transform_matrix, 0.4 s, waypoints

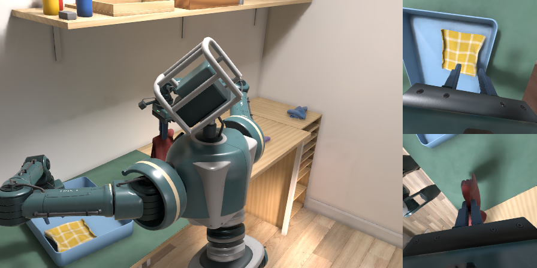R 391 -224 1073, -1 1 -100, 94 -35 -1, 7. L 466 233 902, -4 -16 -99, 30 94 -16, 40. Base. Camera -521 833 1723, 52 -75 -41, -80 -59 6
right matrix: 0.353 0.935 -0.011 0.391 0.935 -0.353 0.012 -0.224 0.008 -0.014 -1.000 1.073; gripper: 0.007
left matrix: -0.953 0.299 -0.043 0.466 0.302 0.941 -0.156 0.233 -0.006 -0.162 -0.987 0.902; gripper: 0.040
base: 0.000 0.000 0.000

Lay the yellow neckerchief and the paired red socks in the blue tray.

right matrix: 0.308 0.948 -0.076 0.375 0.951 -0.307 0.029 -0.121 0.004 -0.081 -0.997 1.062; gripper: 0.006
left matrix: -0.713 0.698 -0.060 0.483 0.700 0.707 -0.100 0.239 -0.027 -0.113 -0.993 0.919
